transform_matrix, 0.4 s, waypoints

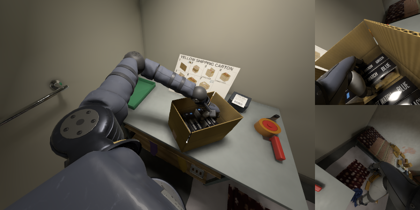R 597 -378 1060, -6 14 -99, 40 -90 -15, 90, tips 15 -6 124, 21 99 125, 4 99 125, -13 99 122, -28 100 105. L 550 118 877, -4 -8 -100, -86 51 -1, 54, tips 15 -8 124, 21 -78 125, 4 -76 126, -13 -75 122, -28 -74 109. Base. Head 48 48. Camera 102 59 1388, 45 50 -74, 74 -67 0
right matrix: 0.915 0.398 -0.057 0.597 0.402 -0.905 0.140 -0.378 0.004 -0.151 -0.989 1.060; gripper: 0.090; thumb: 0.015 -0.006 0.124; index: 0.021 0.099 0.125; middle: 0.004 0.099 0.125; ring: -0.013 0.099 0.122; little: -0.028 0.100 0.105
left matrix: -0.506 -0.862 -0.037 0.550 -0.859 0.507 -0.076 0.118 0.084 -0.007 -0.996 0.877; gripper: 0.054; thumb: 0.015 -0.008 0.124; index: 0.021 -0.078 0.125; middle: 0.004 -0.076 0.126; ring: -0.013 -0.075 0.122; little: -0.028 -0.074 0.109
base: 0.000 0.000 0.000
head: 0.839 0.836

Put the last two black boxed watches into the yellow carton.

right matrix: 0.915 0.398 -0.058 0.597 0.403 -0.905 0.140 -0.378 0.004 -0.152 -0.988 1.060; thumb: 0.015 -0.005 0.124; ring: -0.012 0.100 0.122
left matrix: -0.505 -0.862 -0.041 0.551 -0.859 0.507 -0.076 0.118 0.086 -0.003 -0.996 0.856; gripper: 0.039; thumb: 0.015 -0.032 0.121; index: 0.020 -0.069 0.124; middle: 0.005 -0.068 0.123; ring: -0.012 -0.071 0.122; little: -0.028 -0.073 0.109
